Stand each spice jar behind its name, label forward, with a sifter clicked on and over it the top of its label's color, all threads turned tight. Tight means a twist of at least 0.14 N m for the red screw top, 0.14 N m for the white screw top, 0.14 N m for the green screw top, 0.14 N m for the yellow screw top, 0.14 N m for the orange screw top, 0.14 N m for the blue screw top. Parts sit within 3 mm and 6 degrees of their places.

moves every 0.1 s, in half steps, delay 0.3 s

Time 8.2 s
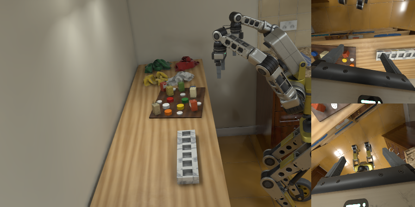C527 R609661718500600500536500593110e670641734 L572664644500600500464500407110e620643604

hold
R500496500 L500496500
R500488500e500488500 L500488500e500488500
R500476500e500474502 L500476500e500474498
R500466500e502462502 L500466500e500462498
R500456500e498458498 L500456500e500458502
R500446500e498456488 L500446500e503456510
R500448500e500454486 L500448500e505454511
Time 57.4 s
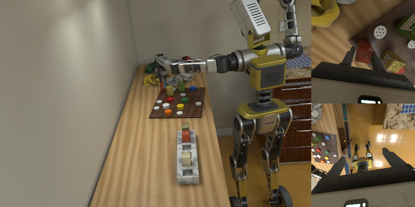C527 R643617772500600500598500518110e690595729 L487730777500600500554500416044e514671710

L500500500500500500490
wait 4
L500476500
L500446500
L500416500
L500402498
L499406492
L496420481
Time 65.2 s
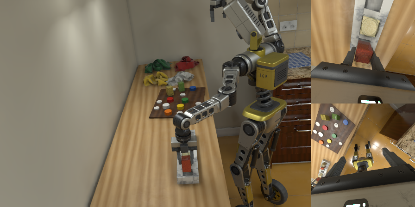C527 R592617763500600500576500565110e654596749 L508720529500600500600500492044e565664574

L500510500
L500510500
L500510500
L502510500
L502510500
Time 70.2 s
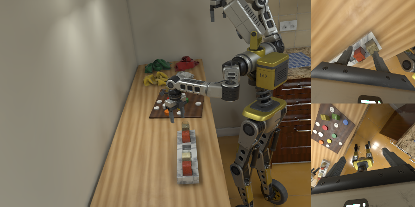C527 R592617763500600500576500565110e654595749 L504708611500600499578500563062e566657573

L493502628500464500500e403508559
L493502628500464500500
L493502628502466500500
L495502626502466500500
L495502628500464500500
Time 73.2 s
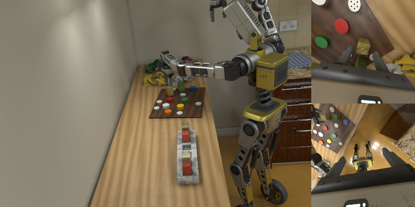C527 R592617763500600500576500565110e654596749 L498721755500600500458500591062e524666687

L500520500
L500512500
L500506500
hold
L500500500500502500460
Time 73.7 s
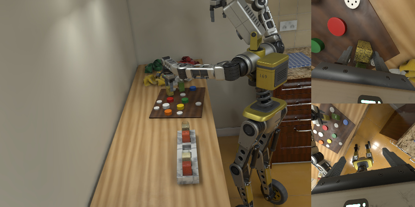C527 R592617763500600500576500565110e654596749 L498729755500600500458500591062e525671688

L500500500500502500460
L500500500500500500460
L500500500500498500490
L500500500500500500490
L500500500500500500490
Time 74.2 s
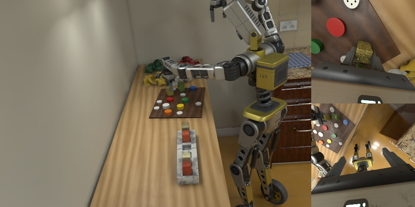C527 R592617763500600500576500565110e654596749 L498730755500600500459500591044e525671688

hold
hold
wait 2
L500474500
L500446500
L500416500
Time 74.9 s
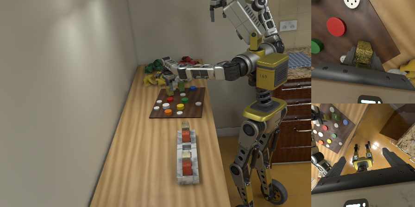C527 R592617763500600500576500565110e654596749 L498730755500600500458500591044e525671688

L500402498
L501408490500504500500
L503428478500508500500
L503454452498516500500
L504474424498524500500
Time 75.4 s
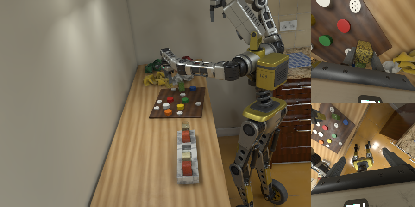C527 R592617763500600500576500565110e654596749 L498711755500600500459500591044e524664687

L508486398500534500500
L510492380500542498500
L512494370500544498500
L512494368498544498500
L512494368498544500500
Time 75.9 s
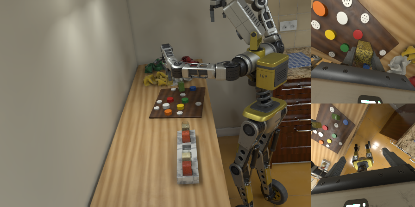C527 R592617763500600500576500565110e654596749 L500702736499600500480499598044e515660669

L512494368498544500500
L510494368498546498500
L510494368498546498500
L512494368500544498500
L512492368500544500500
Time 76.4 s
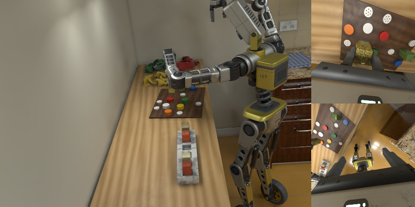C527 R592617763500600500576500565110e654596749 L503700700499600500521500598044e512662634

L510492370498546500500
L510494370498546498500
L510494368500544498500
L510492368500544500500
L512494370498544500500
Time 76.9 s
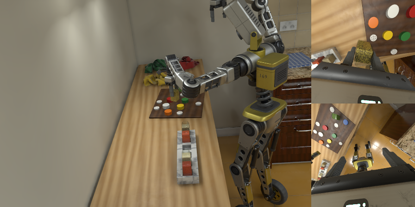C527 R592617763500600500576500565110e654596749 L505698665500600500559500580044e525661601

L511496372498544500500e605482440
L510496370500544500500e610474450
L510496368500546500500e610462462
L510498368498546500500
L509498372498544500500
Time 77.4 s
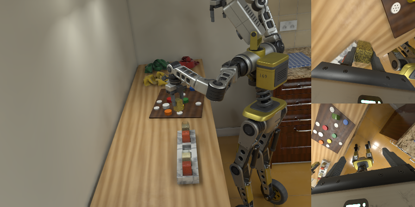C527 R592617763500600500576500565110e654596749 L508697629500600500587500550044e553658578

L509498376500544500500
L510500380500542500500
L510506398498536500500e533512496
L507516420498528500500
L503538450498518500500
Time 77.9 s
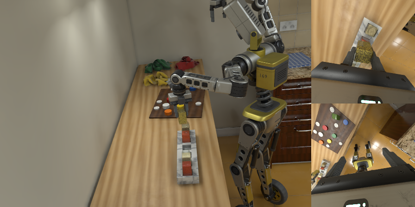C527 R592617763500600500576500565110e654596749 L511697594500600501599500511044e577653572

L502560474500510500500
L499574490
L498578498e502528498
L500564502e498526498
L500542502e502520500
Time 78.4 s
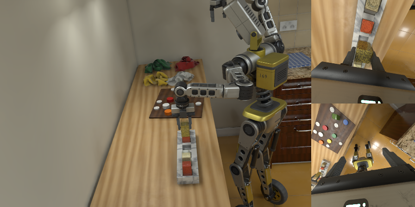C527 R592617763500600500576500565110e654596749 L512707578500600500600500493044e584657571

L500520502e500508500
hold
hold
hold
hold
